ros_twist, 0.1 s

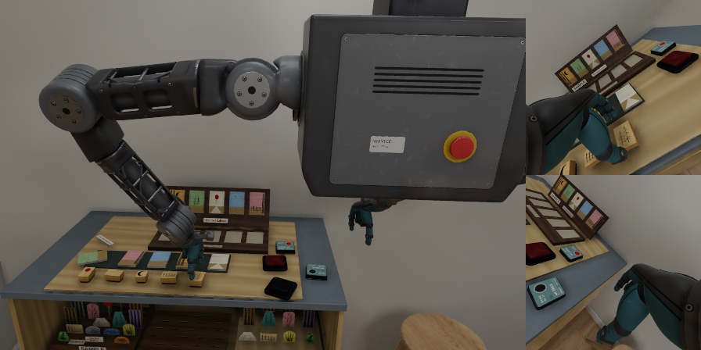R 394 -60 123, -1 0 -100, 94 34 -1, 53, tips 15 0 124, 15 93 125, 6 44 74, -10 40 66. L 273 424 60, 1 0 -100, -100 -1 -1, 59, tips 15 -10 124, 24 -83 125, 6 -84 126, -10 -41 65. Base. Camera -620 209 652, 95 3 -33, 4 -100 2

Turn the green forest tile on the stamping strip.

right_twist: {linear: {x: 0.000, y: 0.000, z: 0.000}, angular: {x: 0.00, y: 0.00, z: 0.00}}
right_gripper: {position: 0.053}
right_thumb: {thumb_x: 0.000, thumb_y: 0.000, thumb_z: 0.000}
right_index: {index_x: 0.000, index_y: 0.000, index_z: 0.000}
right_middle: {middle_x: 0.000, middle_y: 0.000, middle_z: 0.000}
right_ring: {ring_x: 0.000, ring_y: 0.000, ring_z: 0.000}
left_twist: {linear: {x: 0.029, y: 0.116, z: 0.013}, angular: {x: 0.00, y: 0.00, z: 0.66}}
left_gripper: {position: 0.059}
left_thumb: {thumb_x: 0.000, thumb_y: 0.000, thumb_z: 0.000}
left_index: {index_x: 0.000, index_y: 0.000, index_z: 0.000}
left_middle: {middle_x: 0.000, middle_y: 0.000, middle_z: 0.000}
left_ring: {ring_x: 0.000, ring_y: 0.000, ring_z: 0.000}
cmd_vel: {linear: {x: 0.000, y: 0.000}, angular: {z: 0.00}}
